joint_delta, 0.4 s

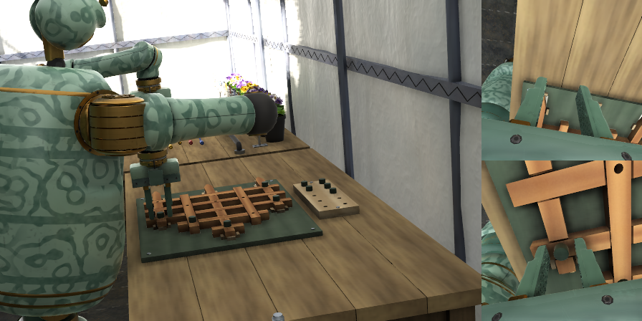R joints 97 9 -98 121 -132 103 22, 323 15 30, 1 0 -100, 86 -52 0, 31. L joints 111 55 -90 99 136 -118 -38, 523 303 158, 0 0 -100, 85 -53 0, 37. Torso joints 237. Base. Camera -568 -1386 515, 62 75 -23, 75 -65 -10

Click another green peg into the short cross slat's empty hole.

R505499506502506504499500 L499500500500499501500500 B500500500
